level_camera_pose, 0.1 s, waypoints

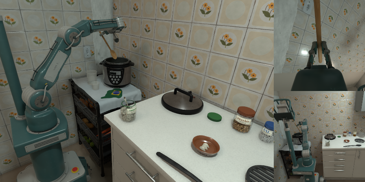R -256 171 1332, -69 42 59, -44 40 -80, 11. Base. Camera 530, 2 43 90, 100 -4 0
R436543583431542559456540420011 B500500500

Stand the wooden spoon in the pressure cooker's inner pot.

R437543593431534564448538423000 B500501500
